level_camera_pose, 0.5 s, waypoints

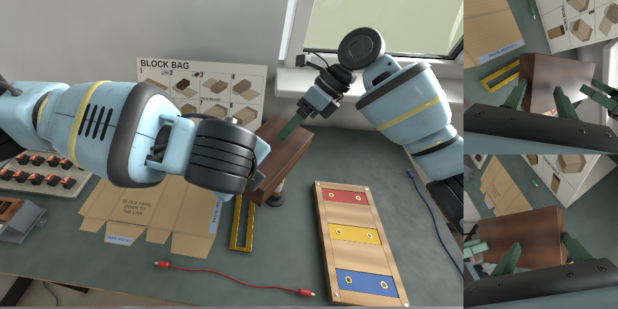R 144 348 390, -47 88 -6, 52 33 79, 80. L 31 350 263, 21 82 53, 64 -52 56, 53. Base. Head 0 49. Camera 563, 0 75 66, 100 0 0
R536587348453588494552533579080 L508588316521582553564448556053 B500500500 E500500

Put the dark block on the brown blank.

R534587346451587492549535580078 L509587317523580555563445555050 B501522511
